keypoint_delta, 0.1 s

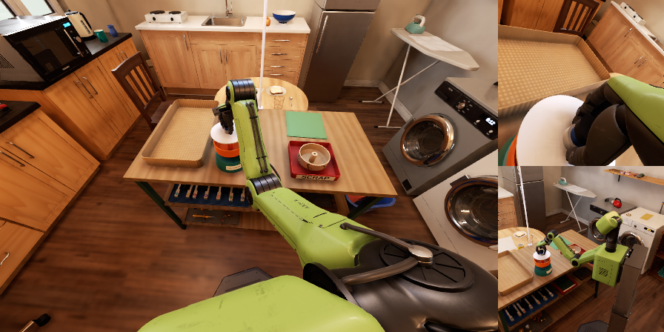R -85 434 533, 1 100 0, -49 0 87, 27, tips 15 24 124, 24 67 126, 6 67 126, -10 43 56. Base. Head -15 52. Camera 632, 0 79 62, 100 0 0

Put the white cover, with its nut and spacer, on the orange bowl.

R500506500493500513507500487t502523494i498489497m500488496r500500500 B500500500 E500499
